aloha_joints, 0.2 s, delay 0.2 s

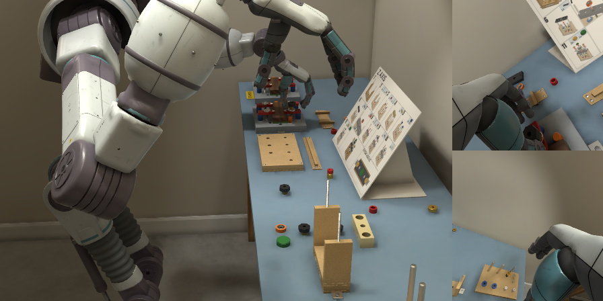R joints 32 70 34 117 69 -112 24, 468 -602 1352, 1 1 -100, 96 -26 1, 119, tips 21 -14 152, 30 130 154, 6 130 155. L joints 13 55 1 108 43 -66 16, 599 512 888, -3 5 -100, -100 -2 3, 45, tips 28 -22 154, 34 -87 155, 9 -87 154. Torso joints 531. Base. Camera 331 -1613 1696, 0 91 -42, 100 -2 -3
[0.220, 0.952, 0.018, 1.889, 0.756, -1.147, 0.281, 0.38, 0.028, -0.022, 0.154, 0.034, -0.087, 0.155, 0.009, -0.087, 0.154, 0.561, 1.214, 0.597, 2.035, 1.202, -1.958, 0.423, 1.00, 0.021, -0.014, 0.152, 0.030, 0.130, 0.154, 0.006, 0.130, 0.155, 0.531, 0.000, 0.000, 0.000]

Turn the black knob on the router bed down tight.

[0.349, 0.923, -0.064, 1.811, 0.744, -1.163, 0.254, 0.30, 0.018, -0.031, 0.153, 0.034, -0.087, 0.155, 0.009, -0.087, 0.154, 0.559, 1.211, 0.603, 2.032, 1.199, -1.960, 0.417, 1.00, 0.021, -0.014, 0.152, 0.030, 0.130, 0.154, 0.006, 0.130, 0.155, 0.531, 0.000, 0.000, 0.001]
